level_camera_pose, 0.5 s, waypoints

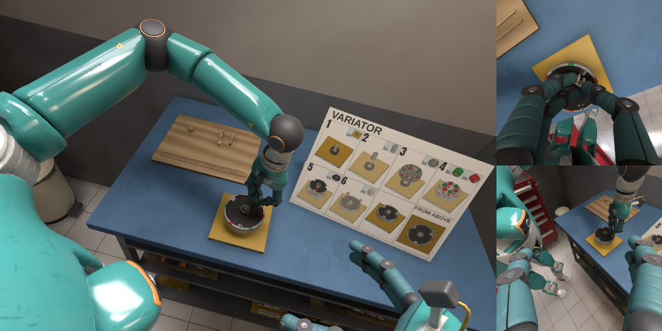R 158 357 119, -59 50 64, 76 5 65, 126, tips 0 -75 146, 12 74 147, -12 74 147. L 112 574 399, -2 100 5, 73 5 -69, 0, tips 0 11 145, 12 -10 147, -12 -2 144. Base. Camera 687, 10 75 66, 99 -14 0
R540589280441550564576505565126t500500500i500500500m500500500 L528644350498600505573505431000t500500500i500500500m500500500 B500500500

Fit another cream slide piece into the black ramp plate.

R539589280441550564576505565126 L529648349498600505573505432000t500493498i500510495m500501500
